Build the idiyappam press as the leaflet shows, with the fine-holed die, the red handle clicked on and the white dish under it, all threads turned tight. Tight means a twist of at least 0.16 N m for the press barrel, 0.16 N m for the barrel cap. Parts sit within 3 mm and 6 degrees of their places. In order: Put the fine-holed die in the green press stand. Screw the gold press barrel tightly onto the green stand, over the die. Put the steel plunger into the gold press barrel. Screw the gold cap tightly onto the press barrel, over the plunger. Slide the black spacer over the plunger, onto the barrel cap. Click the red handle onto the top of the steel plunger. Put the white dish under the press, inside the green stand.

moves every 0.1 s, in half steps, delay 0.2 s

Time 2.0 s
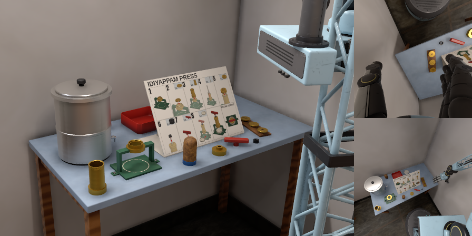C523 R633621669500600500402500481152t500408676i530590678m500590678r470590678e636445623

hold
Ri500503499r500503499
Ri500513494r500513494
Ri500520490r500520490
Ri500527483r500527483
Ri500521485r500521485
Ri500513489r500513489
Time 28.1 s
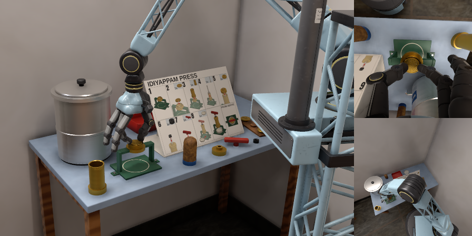C523 R467665590500600500418500443022t500476675i530595676m500521677r470594676e535502577

hold
hold
R502500499
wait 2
Rt500507498i500502499m500489496r500502499
R500500500500498500500t500500499i500512494m500497498r500513494
Rt500493501i500522487m500507501r500519490
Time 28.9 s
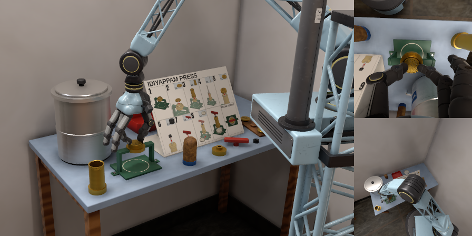C523 R467665590500600500418500443022t500476675i530595676m500521677r470594676e535502577

Rt500490501i500521487m500511502r500522486
Rt500489501i500515490m500513502r500518487
R503500501t500488502i500509493m500511502r500512490
R503498503t500488502i500507495m500504500
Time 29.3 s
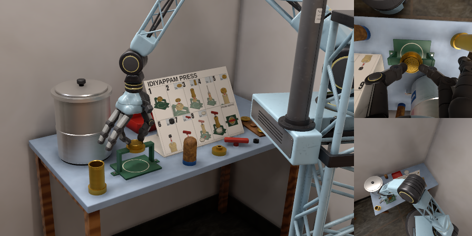C523 R467664589499600500419500442031t500473675i530616664m500527678r470616664e535502577

R503496503t500488502m500499500
R500490500t500498500m500499500
R501488497t500503500m500499500r500501500
R502492499
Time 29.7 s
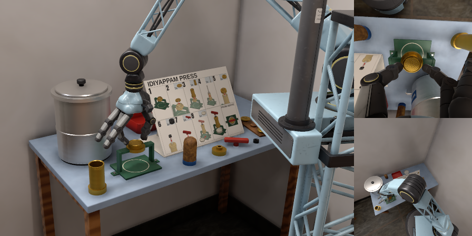C523 R467664590500600500419500442049t500461676i530625657m500533678r470624657e535501577

hold
R500500500
hold
R500496500
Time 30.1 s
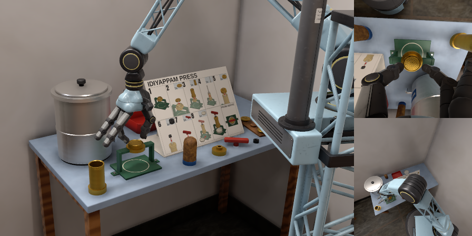C523 R467663590500600500419500442045t500465676i530625657m500533678r470625656e536500577

R500484500
R500474500
R502480499
hold
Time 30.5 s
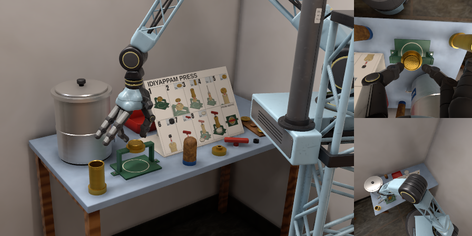C523 R467660590500600500419500442045t500465676i530625657m500533678r470625657e537500577

R501500502
hold
hold
hold
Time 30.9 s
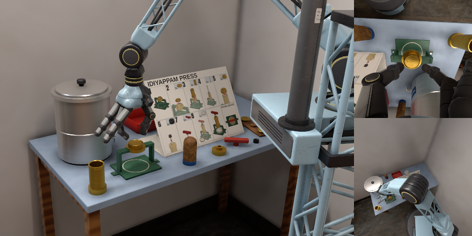C523 R467659590500600500419500442045t500465676i530625657m500533678r470625657e538498577

Rt500497501i500498502m500503501r500498502
Rt500483505i500490508m500516504r500490508
Rt500463505i500479515m500531504r500479515
Rt500450499i500472517m500547500r500477515
Ri500476513m500542496r500476513
Rm500526495
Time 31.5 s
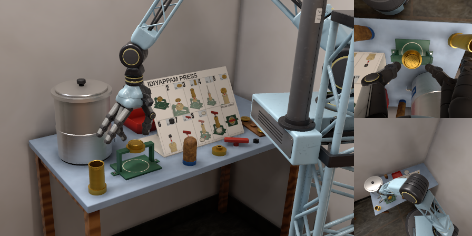C523 R467659590500600500419500442076t500449681i530615665m500549682r470615665e538498577

Rt500486496
hold
Rt500496498
R494498490500492500500t500503499i500496500m500497500r500496500
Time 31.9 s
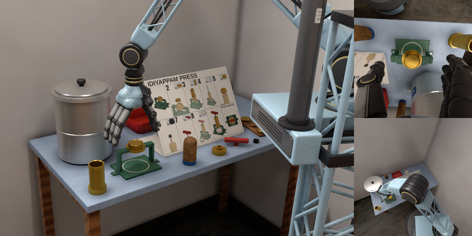C523 R467659590500600500419500442152t500411677i530592678m500589679r470592678e538498577

R481498469502478499500t500507500i500492500m500493500r500492500
R466498449502464499500t500509500i500490500m500491500r500490500
R456498436499452498500t500510500i500490500m500490500r500490500
R450498428499444498500t500509500i500490500m500490500r500490500
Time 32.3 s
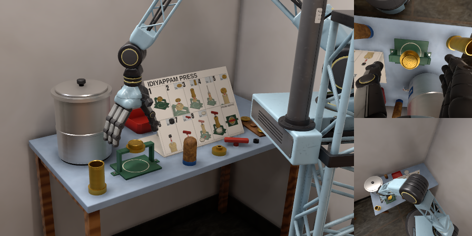C523 R466658587500600500423500436151t500411676i530586678m500586679r470586678e537498576

R445500421500440500500t500508500i500490500m500490500r500490500
R443502415500438500500t500507499i500490499m500490499r500490499
R445504419500438500500t500506500i500490500m500490500r500490500
R450508428498444501500t500507499i500489500m500490500r500489500
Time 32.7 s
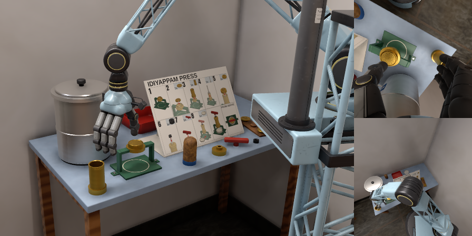C523 R455658572501600501454501411127t500422677i530573678m500573679r470573678e532502573

R457512438498452501500t500508499i500489500m500489500r500489500
R465514452498462501500t500509500i500489500m500489500r500489500
R475514465501470502500t500509500i500489500m500489500r500489500
R485508480501482502500t500509500i500495500m500495500r500495500
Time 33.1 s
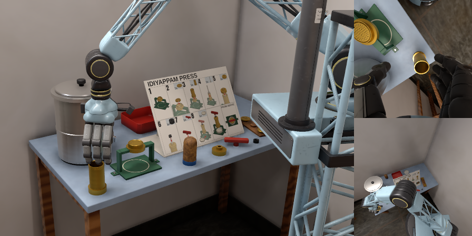C523 R444660556501600500495500400106t500431676i530560678m500560678r470560678e526509570

R495504489t500510500i500496500m500495500r500496500
Rt500510500
Rt500499500m500499500
Rt500503500i500496500m500496500r500496500
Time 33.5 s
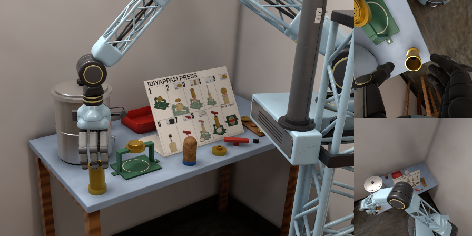C523 R441662551500600501510501400087t500441676i530551678m500551678r470551678e523513569

Ri500499500m500499500r500499500
Rt500504500
R500500500t500506500i500499500m500499500r500499500
R500510500498498501500t500508500i500495500m500495500r500495500
R500524500t500510500i500492500m500492500r500492500
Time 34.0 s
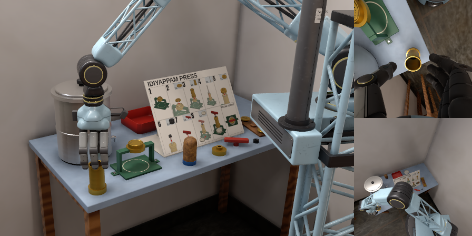C523 R441662550500600501509501400078t500446676i530548678m500548678r470548678e523513569

R501534502t500511500i500490500m500490500r500490500
R500536500t500512500i500489500m500489500r500489500
R502534499t500512500i500488500m500489500r500488500
R500528500t500512500i500488500m500488500r500488500
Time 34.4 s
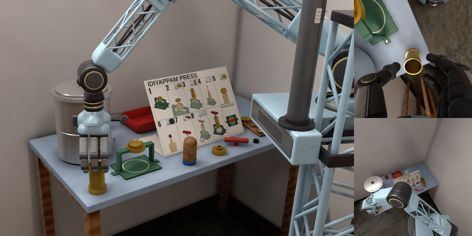C523 R441668551500600500510500401059t500457676i530539678m500539678r470539678e521516570

R501520502t500503499i500499500m500498500r500499500
R503514501t500510497i500498499m500494498r500498499
R502510499t500518494i500495498m500489497r500495498
Rt500522493i500491497m500487496r500491497
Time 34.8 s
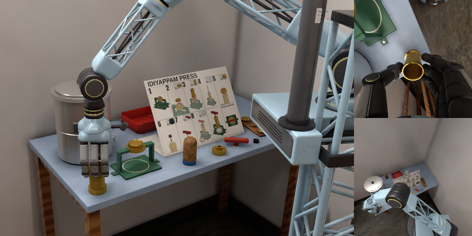C523 R441673551500600500510500401045t500465676i530530678m500533679r470530678e519519570

Rt500520494m500486496
Rt500520494i500494499m500480496r500493499
R502504499m500476495r500495499
Ri500497500r500495499
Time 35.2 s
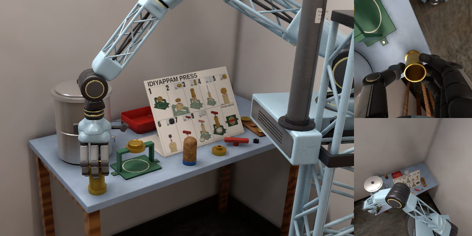C523 R441673551500600500510500400043t500470674i530522675m500537678r470523676e519520570

Rm500476494
hold
hold
R502484499
R505462502499496498500
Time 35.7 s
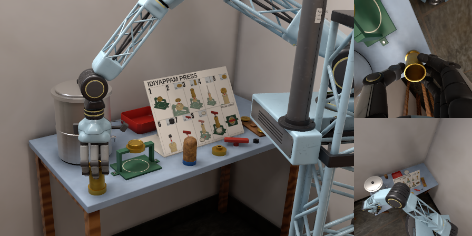C523 R441673551500600500510500400043t500470674i530519675m500536679r470521676e519520570

R513438516500486500500
R525426533500474500500
R537422552499458498500
R545430566499446498500
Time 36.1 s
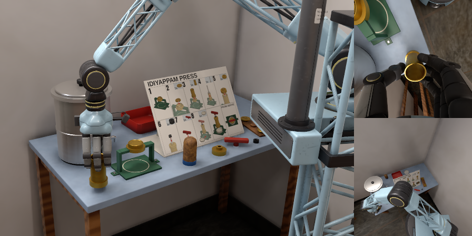C523 R442664553500600500517500401043t500471675i530519675m500537679r470521676e522515572

R551440576499440498500
R557450578499438498500e567468561
R556458583499436498500
R555468581499438498500
